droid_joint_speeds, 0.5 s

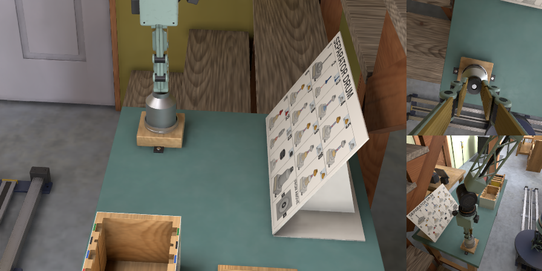R joints -37 44 102 0 34 35, 657 477 164, 1 0 -100, 6 -100 0, 30. Torso joints 145. Camera 783 -827 971, -1 80 -60, 100 4 3

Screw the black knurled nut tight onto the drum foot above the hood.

[0.00, 0.00, 0.00, -0.02, 0.01, 1.56, 1.00, 0.000]
